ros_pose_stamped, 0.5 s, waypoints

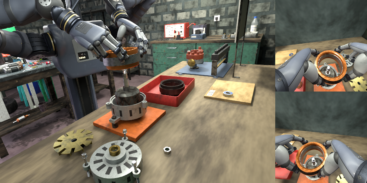R 517 -71 254, -7 55 -83, 99 11 -2, 87, tips -4 -1 122, 20 104 124, 3 97 125, -10 43 56, -22 41 51. L 500 -8 254, 22 -49 -84, -90 -43 1, 87, tips -3 2 122, 19 -103 124, 3 -97 125, -10 -43 56, -22 -42 51. Camera 1002 -344 345, -75 55 -37, 62 78 -9
right_pose: {position: {x: 0.5173, y: -0.0713, z: 0.2545}, orientation: {x: -0.642, y: -0.711, z: -0.187, w: 0.219}}
right_gripper: {position: 0.0870}
right_thumb: {thumb_x: -0.0037, thumb_y: -0.0013, thumb_z: 0.1218}
right_index: {index_x: 0.0196, index_y: 0.1041, index_z: 0.1236}
right_middle: {middle_x: 0.0025, middle_y: 0.0973, middle_z: 0.1249}
right_ring: {ring_x: -0.0101, ring_y: 0.0433, ring_z: 0.0559}
right_little: {little_x: -0.0218, little_y: 0.0415, little_z: 0.0511}
left_pose: {position: {x: 0.5001, y: -0.0079, z: 0.2537}, orientation: {x: 0.812, y: -0.512, z: 0.235, w: 0.154}}
left_gripper: {position: 0.0871}
left_thumb: {thumb_x: -0.0034, thumb_y: 0.0018, thumb_z: 0.1218}
left_index: {index_x: 0.0193, index_y: -0.1033, index_z: 0.1237}
left_middle: {middle_x: 0.0035, middle_y: -0.0973, middle_z: 0.1252}
left_ring: {ring_x: -0.0101, ring_y: -0.0435, ring_z: 0.0558}
left_little: {little_x: -0.0219, little_y: -0.0419, little_z: 0.0509}

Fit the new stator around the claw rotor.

right_pose: {position: {x: 0.5114, y: -0.0557, z: 0.1999}, orientation: {x: -0.630, y: -0.719, z: -0.178, w: 0.234}}
right_gripper: {position: 0.0718}
right_thumb: {thumb_x: 0.0143, thumb_y: 0.0437, thumb_z: 0.1198}
right_index: {index_x: 0.0216, index_y: 0.0741, index_z: 0.1266}
right_middle: {middle_x: 0.0055, middle_y: 0.0733, middle_z: 0.1229}
right_ring: {ring_x: -0.0103, ring_y: 0.0436, ring_z: 0.0556}
right_little: {little_x: -0.0212, little_y: 0.0407, little_z: 0.0513}
left_pose: {position: {x: 0.4999, y: -0.0136, z: 0.1992}, orientation: {x: 0.806, y: -0.518, z: 0.231, w: 0.170}}
left_gripper: {position: 0.0724}
left_thumb: {thumb_x: 0.0146, thumb_y: -0.0442, thumb_z: 0.1208}
left_index: {index_x: 0.0223, index_y: -0.0734, index_z: 0.1266}
left_middle: {middle_x: 0.0054, middle_y: -0.0727, middle_z: 0.1224}
left_ring: {ring_x: -0.0102, ring_y: -0.0437, ring_z: 0.0555}
left_little: {little_x: -0.0215, little_y: -0.0419, little_z: 0.0509}
